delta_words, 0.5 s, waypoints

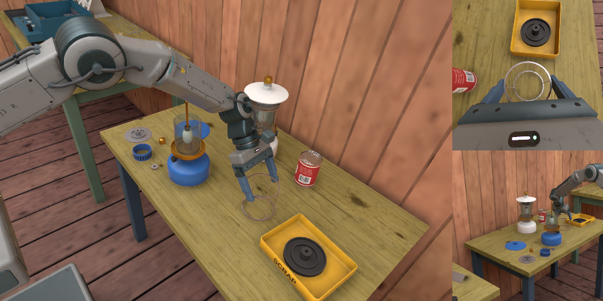R 128 571 554, 38 84 -39, -70 -1 -71, 94. Base. Camera 661, 3 63 78, 100 -5 0

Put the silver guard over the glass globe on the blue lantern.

R left 73 up 162 away 49 ccw 8 close 4
